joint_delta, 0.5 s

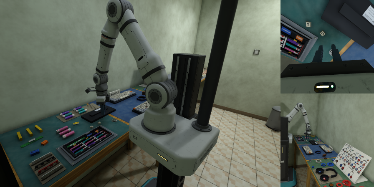R joints 80 31 129 -2 21 -36, 129 -392 81, -1 1 -100, -68 -74 0, 25. Torso joints 592. Base. Camera 529 336 523, -66 -66 -36, -71 70 3

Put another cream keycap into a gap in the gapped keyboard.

R384561441524494714500 B500500500
